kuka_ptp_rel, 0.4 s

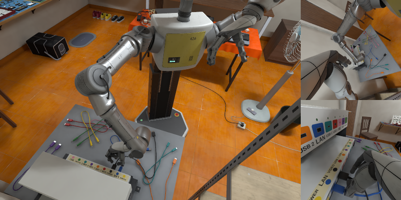R joints 86 57 -124 93 -109 77 15, 547 -444 54, 38 -22 -90, -55 -84 -3, 9, tips 17 33 121, 18 70 123, 7 47 79, -10 44 71. L joints -31 146 82 124 132 -43 -26, 440 29 566, 50 0 -86, 13 99 8, 104, tips 9 10 133, 25 -112 135, 7 -113 135, -11 -113 131. Torso joints 769. Base. Camera 879 -369 923, -63 17 -76, 21 98 4

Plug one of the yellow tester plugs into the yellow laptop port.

R: PTP_REL {A1 0.98, A2 0.91, A3 -0.05, A4 1.31, A5 0.14, A6 0.57, A7 -0.03}
R: GRIP(14.7)
R: SET_thumb({thumb_x 0.5, thumb_y -1.0, thumb_z 0.1})
L: PTP_REL {A1 0.11, A2 -0.07, A3 0.02, A4 0.12, A5 0.00, A6 0.00, A7 0.11}
